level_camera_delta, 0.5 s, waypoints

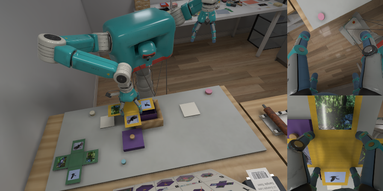R -119 605 515, 0 100 1, 59 -1 81, 109, tips 0 -61 123, 61 0 123, 0 61 123, -61 0 123. L 279 403 804, 0 100 0, -87 0 -50, 126, tips 0 73 123, 73 0 123, 0 -73 123, -73 0 123. Base. Camera 729, -6 72 69, 100 9 0

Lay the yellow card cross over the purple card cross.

R566500505500500500485t500503500i496499501m500495501r505499501 L500500500 B500500500
